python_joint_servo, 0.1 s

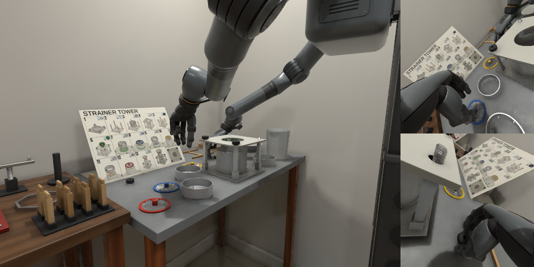R joints 38 33 -63 54 87 -27 -40, 603 -193 22, 0 -1 -100, 67 75 -1, 45, tips 16 16 123, 26 78 124, 6 78 125, -13 40 67. L joints 8 59 -50 117 16 -46 46, 471 197 165, -2 2 -100, -94 35 2, 38, tips 17 -19 124, 26 -74 124, 6 -74 124, -13 -40 66. Torso joints 853. Base. Camera -35 775 312, 60 -79 -15, -80 -61 0
right.servo_j([0.665, 0.572, -1.103, 0.942, 1.513, -0.466, -0.706])
right.gripper.move(0.045)
right.move_thumb(0.016, 0.016, 0.123)
right.move_index(0.026, 0.078, 0.124)
right.move_middle(0.006, 0.078, 0.125)
right.move_ring(-0.013, 0.040, 0.067)
left.servo_j([0.132, 1.036, -0.873, 2.040, 0.276, -0.794, 0.797])
left.gripper.move(0.038)
left.move_thumb(0.017, -0.019, 0.124)
left.move_index(0.026, -0.074, 0.124)
left.move_middle(0.006, -0.074, 0.124)
left.move_ring(-0.013, -0.040, 0.066)
torso.move(0.853)
base.move(0.000, 0.000, 0.000)

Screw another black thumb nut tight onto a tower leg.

right.servo_j([0.666, 0.549, -1.093, 0.905, 1.532, -0.468, -0.743])
left.move_index(0.026, -0.074, 0.125)
left.move_middle(0.006, -0.073, 0.124)
left.move_ring(-0.013, -0.041, 0.066)
